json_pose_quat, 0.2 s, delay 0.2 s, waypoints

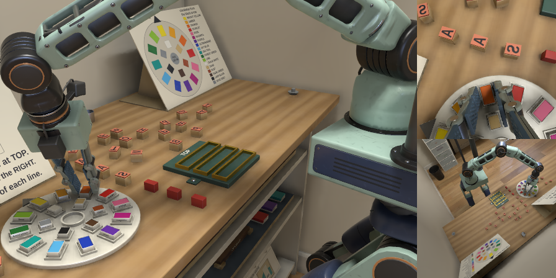R 411 452 38, 21 -35 -91, -75 -65 8, 25. Base. Camera -229 817 435, 61 -69 -40, -75 -66 0
{"arm": {"position": [0.411, 0.452, 0.038], "rotation": [0.119, 0.893, -0.400, 0.171], "gripper": 0.025}, "base": [0.000, 0.000, 0.000]}

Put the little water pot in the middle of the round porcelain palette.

{"arm": {"position": [0.420, 0.447, 0.060], "rotation": [0.118, 0.893, -0.400, 0.167], "gripper": 0.048}}
